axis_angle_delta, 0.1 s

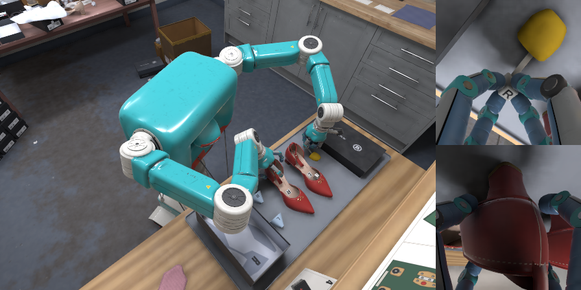R 380 48 77, 47 29 -83, 29 84 46, 76, tips 0 -44 123, 44 0 123, 0 45 123, -44 0 123. L 460 256 53, -9 3 -100, 94 -33 -9, 12, tips 0 13 124, 13 0 124, 0 -13 124, -13 0 124. Base. Camera 463 -510 925, -31 51 -80, 86 52 0

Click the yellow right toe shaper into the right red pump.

right position: 0.0 0.0 0.0; gripper: 6.9; thumb: 0.0 0.2 0.0; index: -0.5 0.0 0.0; middle: 0.0 -0.5 0.0; ring: 0.5 0.0 0.0
left position: 0.0 0.0 0.0; gripper: 0.0; thumb: 0.0 -0.3 -0.2; index: -0.7 0.0 -0.2; middle: 0.0 0.6 -0.3; ring: 0.7 0.0 -0.2
base: 0.0 0.0 0.0
